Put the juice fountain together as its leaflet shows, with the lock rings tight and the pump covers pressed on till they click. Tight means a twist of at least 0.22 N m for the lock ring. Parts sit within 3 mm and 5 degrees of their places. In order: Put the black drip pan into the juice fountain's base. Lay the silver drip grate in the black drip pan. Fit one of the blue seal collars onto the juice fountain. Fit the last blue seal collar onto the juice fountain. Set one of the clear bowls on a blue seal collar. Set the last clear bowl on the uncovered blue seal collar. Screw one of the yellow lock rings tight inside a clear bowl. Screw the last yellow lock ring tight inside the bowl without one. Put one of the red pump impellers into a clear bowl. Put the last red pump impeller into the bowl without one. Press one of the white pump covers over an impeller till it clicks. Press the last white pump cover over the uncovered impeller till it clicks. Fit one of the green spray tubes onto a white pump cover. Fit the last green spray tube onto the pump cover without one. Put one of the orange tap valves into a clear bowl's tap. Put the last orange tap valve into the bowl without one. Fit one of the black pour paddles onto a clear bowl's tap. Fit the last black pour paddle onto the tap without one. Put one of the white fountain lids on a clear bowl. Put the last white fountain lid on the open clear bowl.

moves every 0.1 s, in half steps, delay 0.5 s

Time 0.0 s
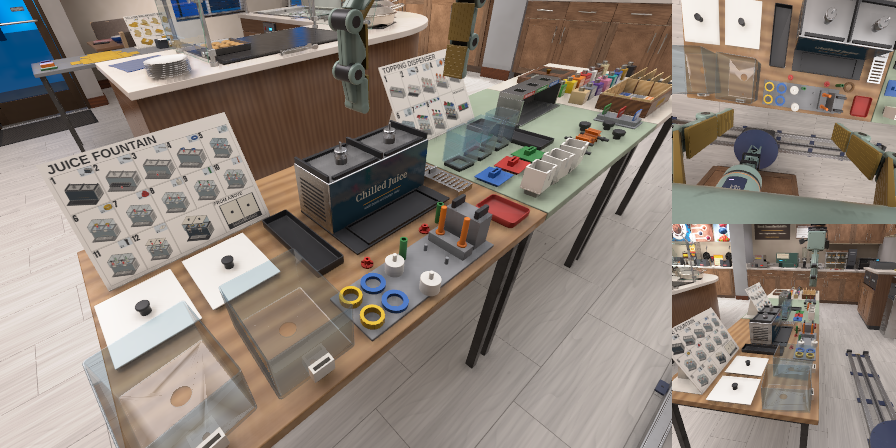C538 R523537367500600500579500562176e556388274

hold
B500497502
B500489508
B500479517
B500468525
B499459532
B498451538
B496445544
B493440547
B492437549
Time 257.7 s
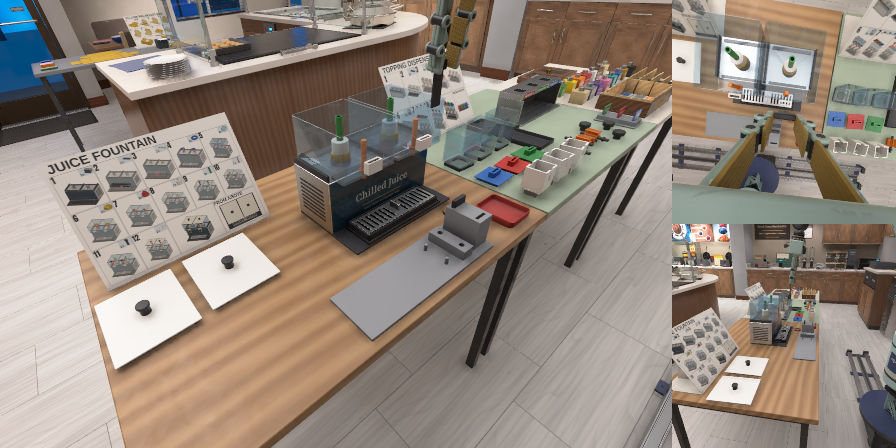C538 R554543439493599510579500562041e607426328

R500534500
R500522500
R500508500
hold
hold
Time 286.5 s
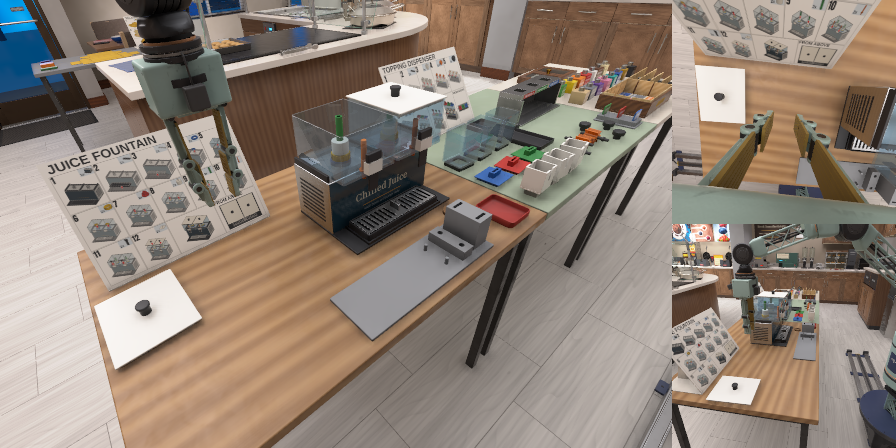C538 R435587393501600500580499560042e530473330

R428552446
R428552446
R429554448
R437554454
R451548463
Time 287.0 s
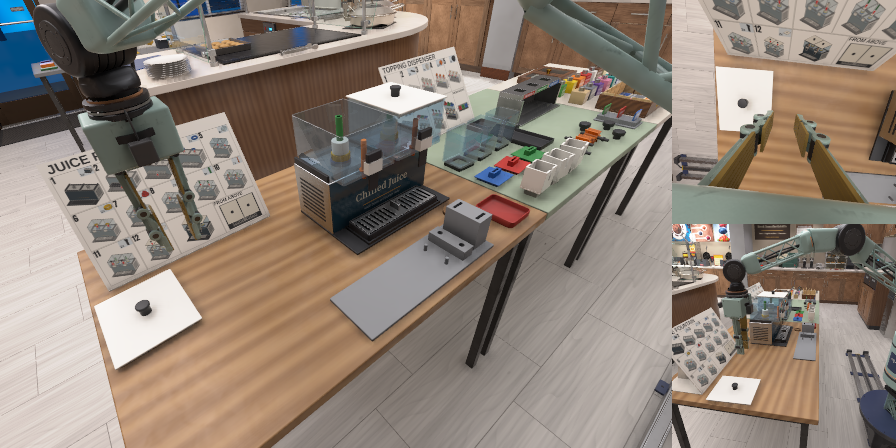C538 R415602378501600500580499560042e516487324

R470536478
R484524491
hold
R499502499
hold
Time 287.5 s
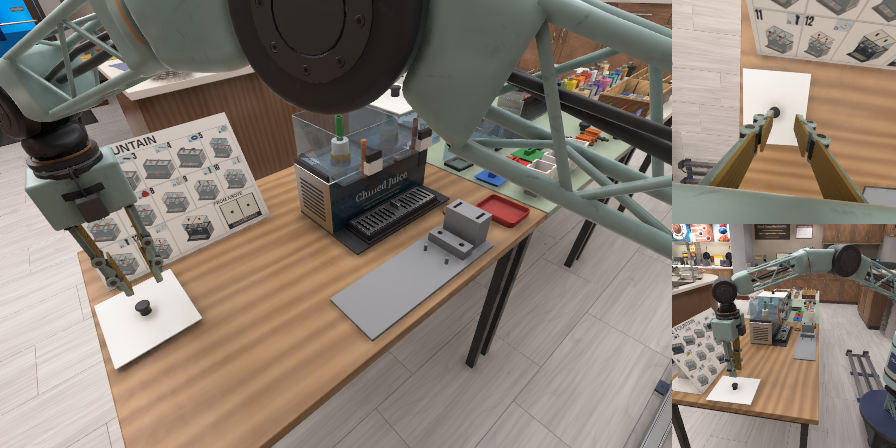C538 R397616364502600500580499560042e502506317

hold
R500508500
R500514500
R500526500
R500534500
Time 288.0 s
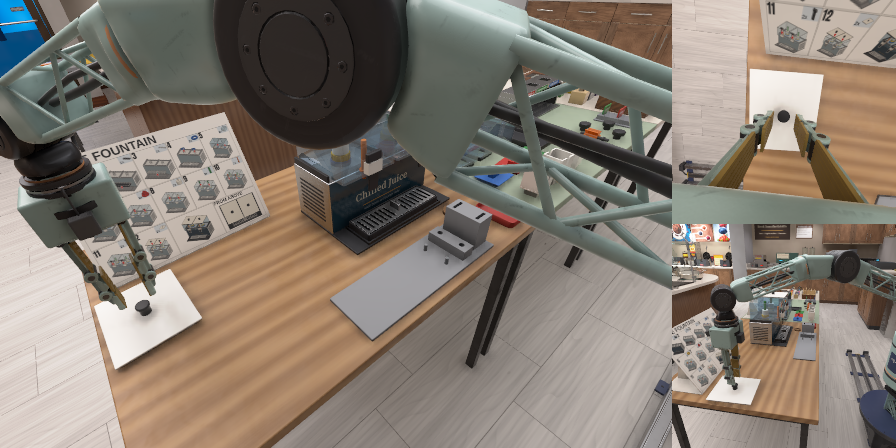C538 R394620362500600500580499560042e499511316

R499536499
R499532499
R500520500
R500512500
R500504500
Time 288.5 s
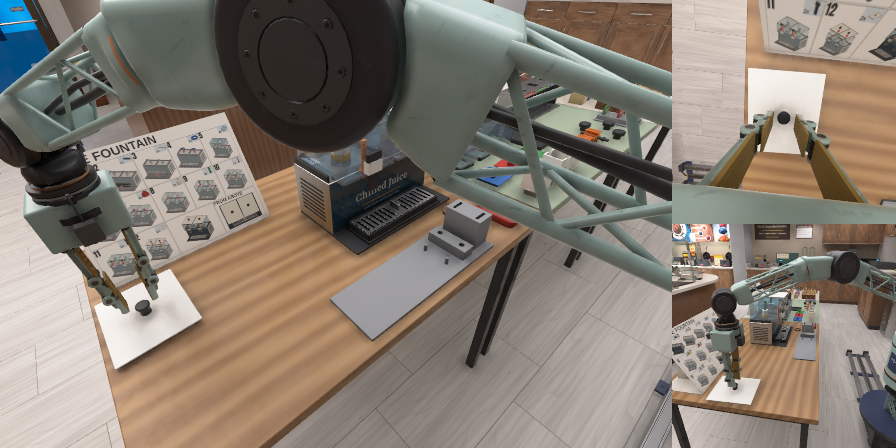C538 R394625361500600500580500560042e499512316

R500502500
hold
R500500500499500501474
hold
hold
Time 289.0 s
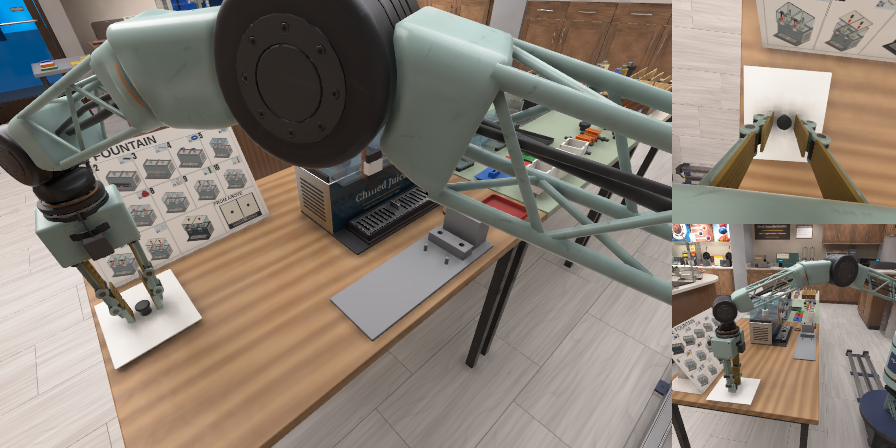C538 R393631361500600500580500560042e498515316

hold
hold
hold
hold
hold
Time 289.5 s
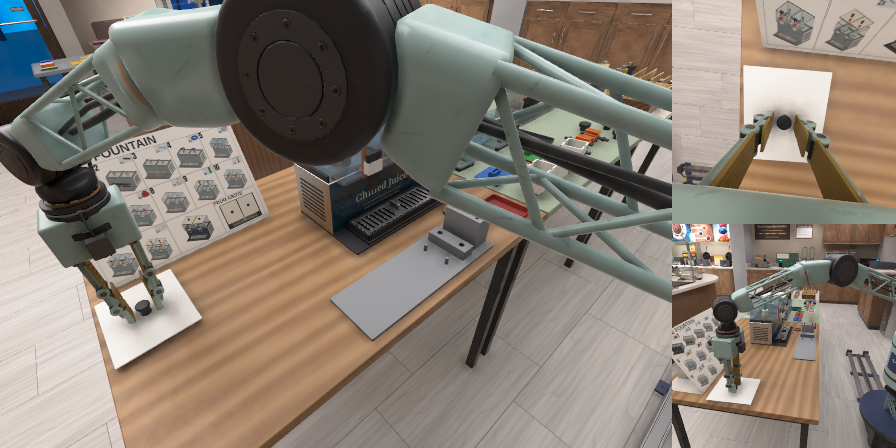C538 R393631361500600499580501560042e498515317

R500492500
R500480500
R500462500
R503450503
R515442511
R530440522
R548436535
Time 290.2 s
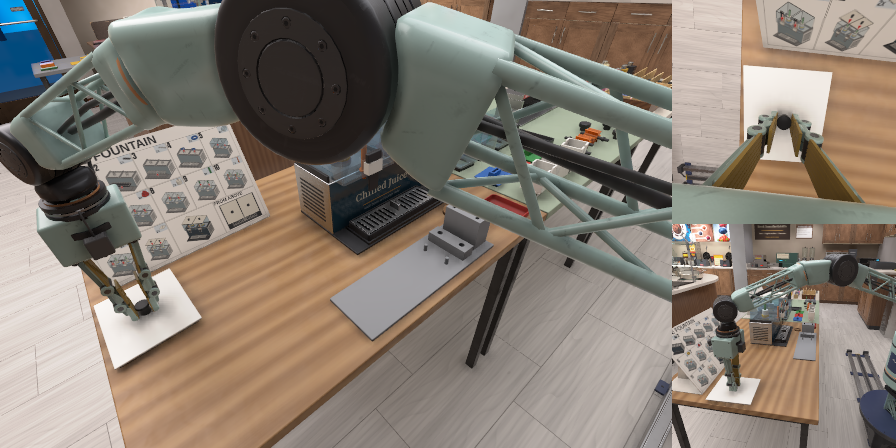C538 R393630361500600499580501560026e498515317

R563434546
R571434552
R571436552500502497500
R571434552
R571436552
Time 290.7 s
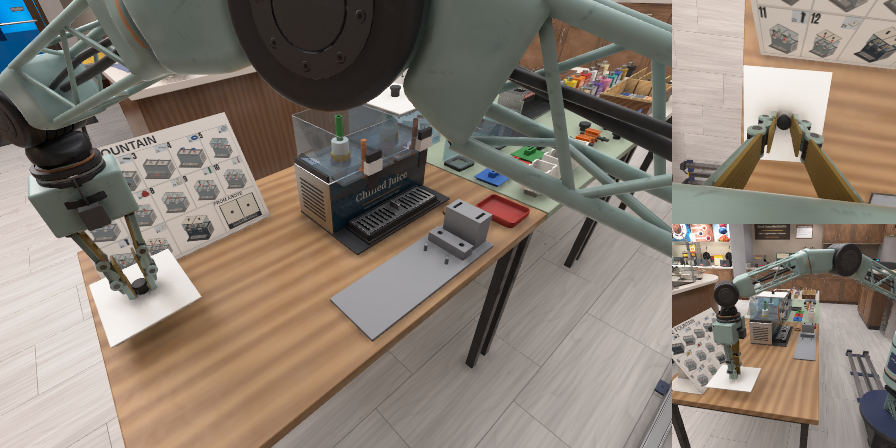C538 R396618364499600500580501560026e502506317

R572436554
R571436552
R571434552
R572434554
R572436554499502496500
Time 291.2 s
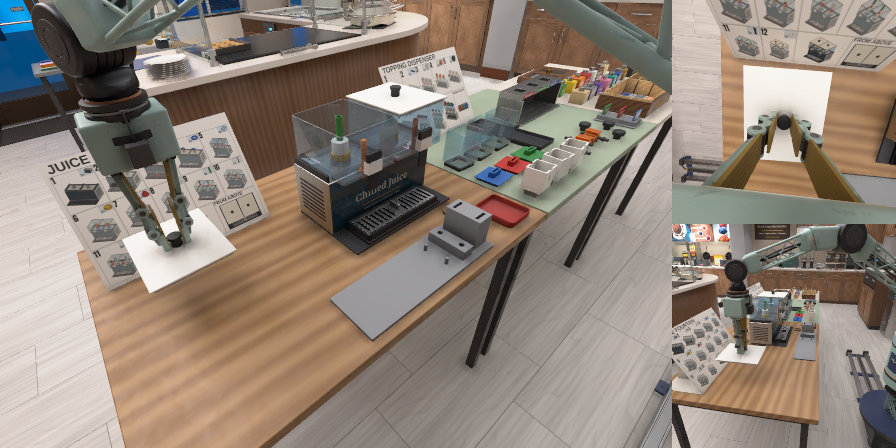C538 R417598379498600500581501559026e517485323

R571436552
R569436554
R569436554
R569436554
R572438554500502497500
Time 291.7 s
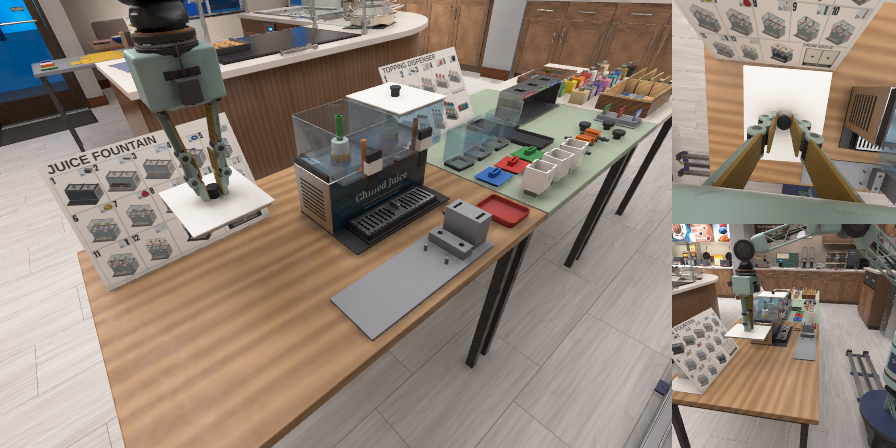C538 R437580393498600500581501559026e532470328

R573444555
R576456558
R580472560
R584486561
R587494564501502499500
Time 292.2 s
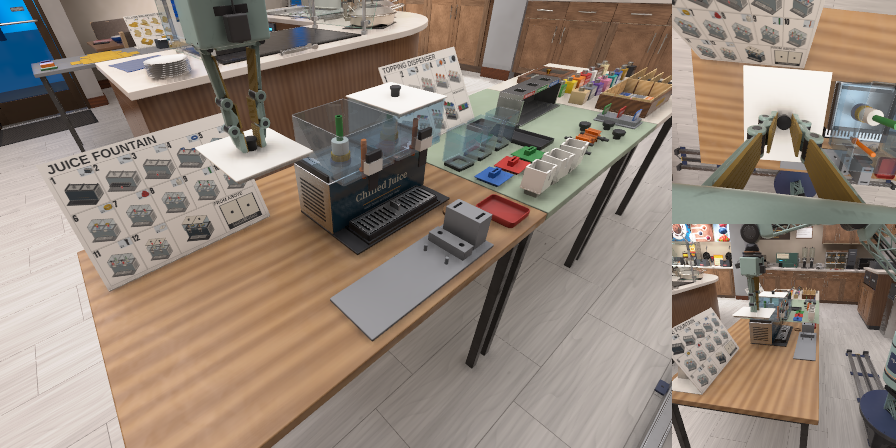C538 R456563408499600499581501558026e545461333

R586496566
R584498561
R579502558
R561510545
R539518529
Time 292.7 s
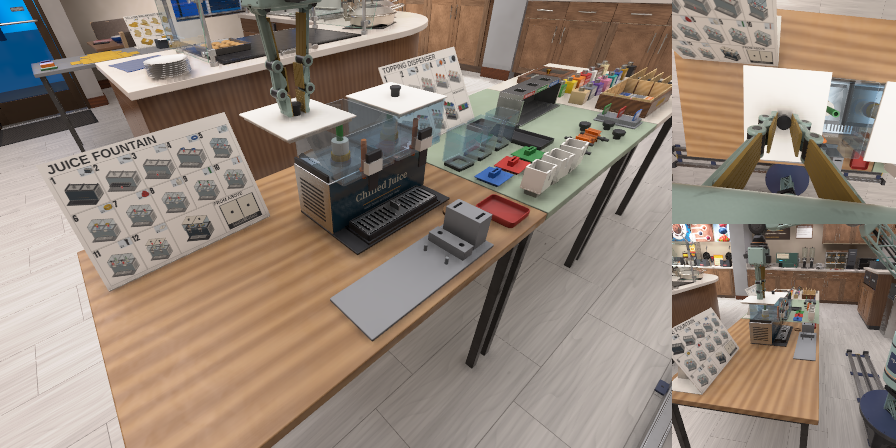C538 R478555424499600499582501558026e558455339

R518520514
R505516503
R500508500
hold
hold
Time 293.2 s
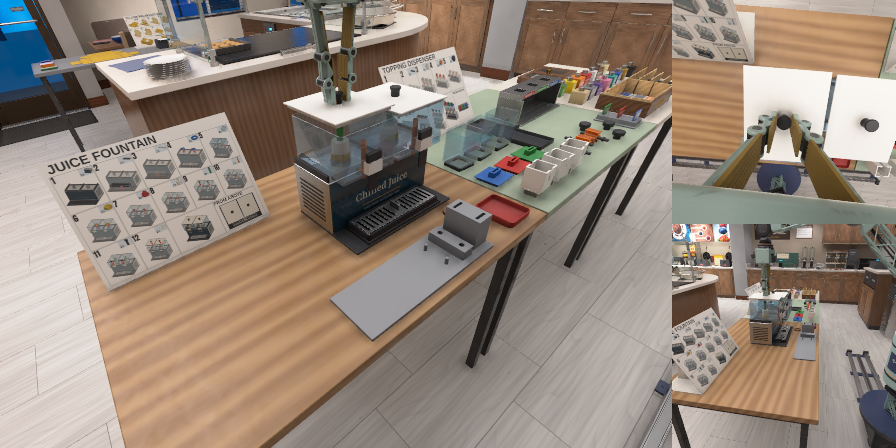C538 R498556439499600499582502557026e570453347

hold
R500502500500502500500
R500508500500504500500
R500510500
R500510500
R499510499
R499510499
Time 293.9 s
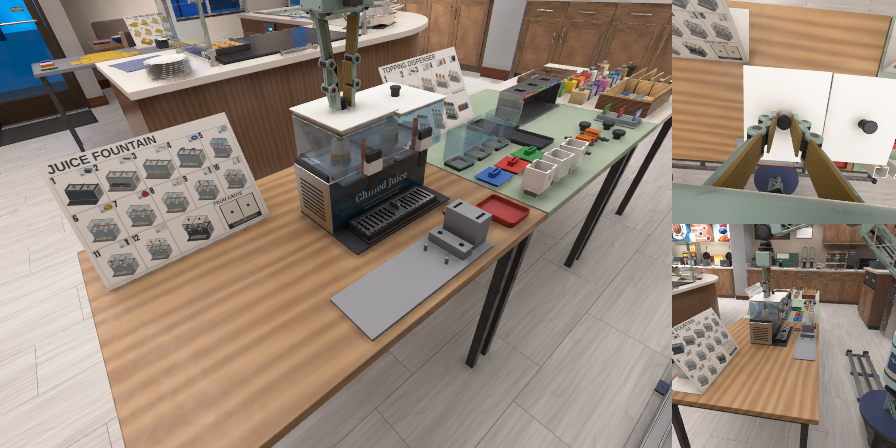C538 R500559440500600500582500557026e570453348

R500508500
R500498500
hold
hold
hold
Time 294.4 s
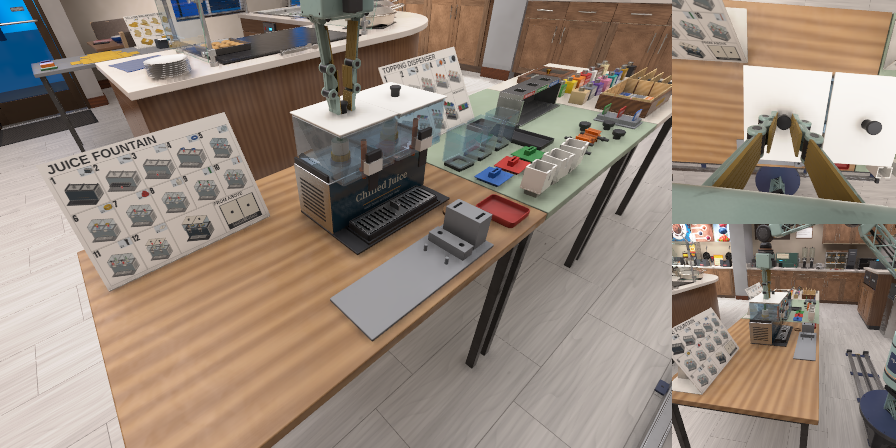C538 R500562440500600500583500556026e570454348

hold
hold
R500500500500500500516
hold
hold
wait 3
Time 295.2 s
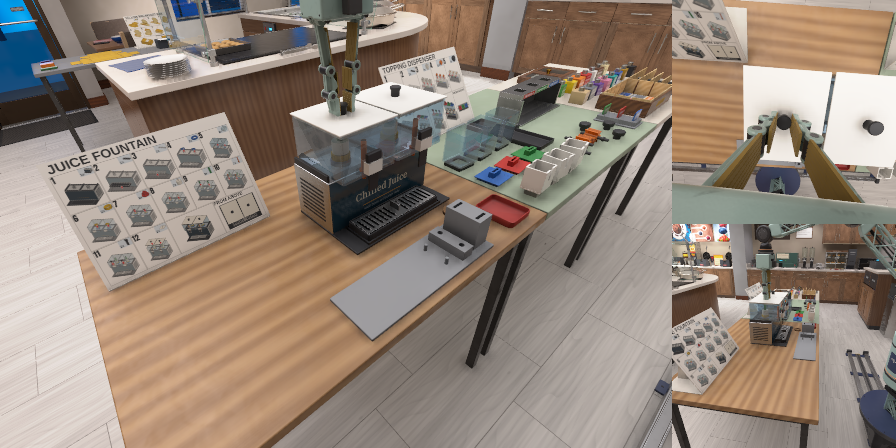C538 R500562440500600500583500556026e569454348

R500492500
R500482500
R501468499
R503458497
R508450491
R517448480500500500538
R532452461
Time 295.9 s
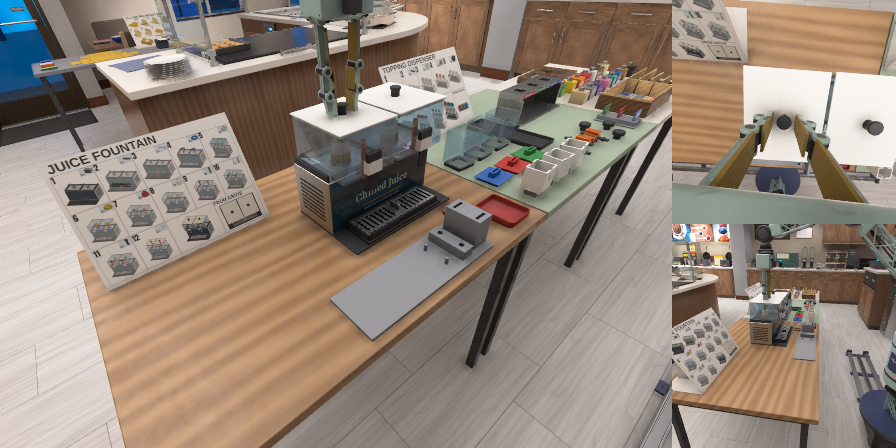C538 R500561440500600500583500556042e570454348

R543454446
R550456436
R553460434
R550462436
R543466443496500498500
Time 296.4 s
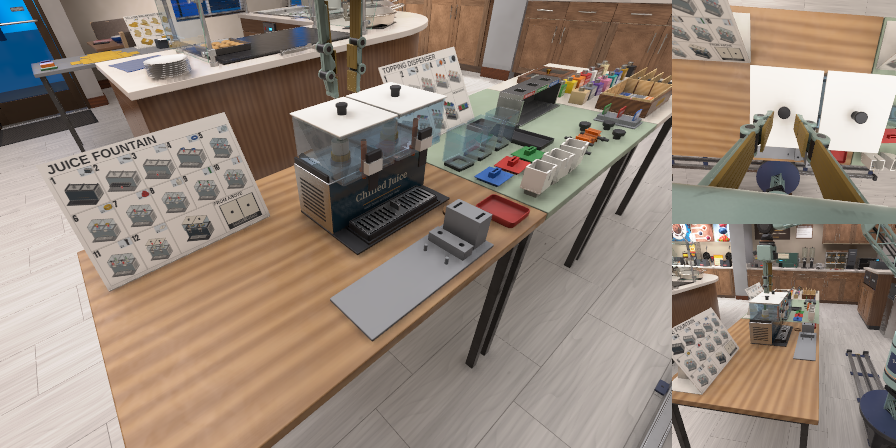C538 R502550438500600500583500556042e572449344

R532474458
R521484476
R509494489
hold
hold
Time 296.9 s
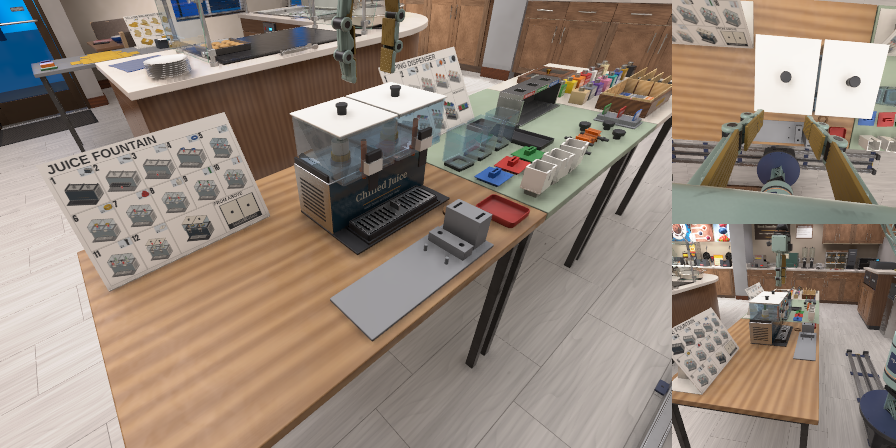C538 R515539421499600502583500556080e586432327

hold
hold
hold
hold
hold
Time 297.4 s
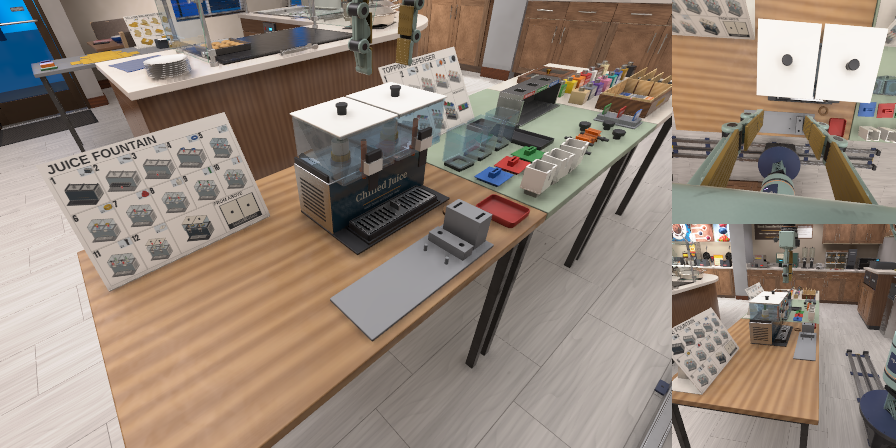C538 R520534415499600500583501556080e590428322

hold
hold
hold
hold
hold
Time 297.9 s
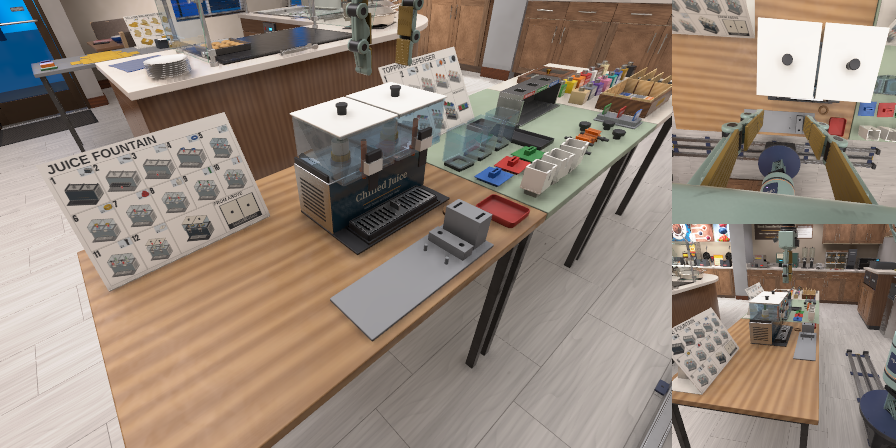C538 R520535415500600500583501556080e590428322

hold
hold
hold
hold
hold
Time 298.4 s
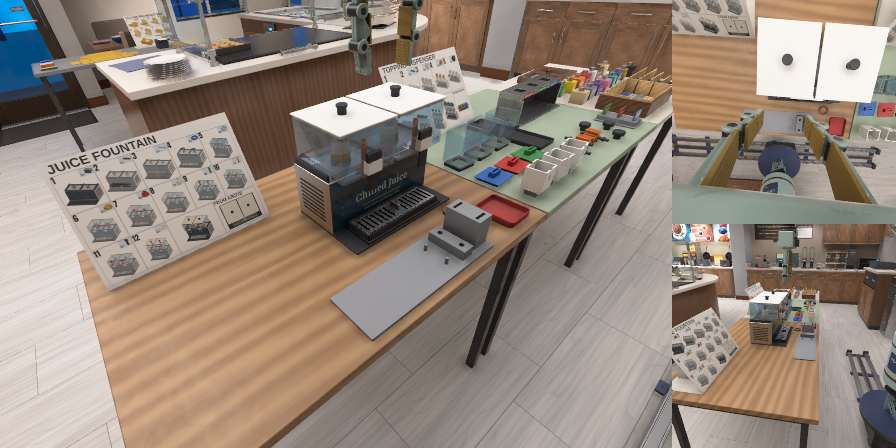C538 R520535415500600500583501556080e590428322

done
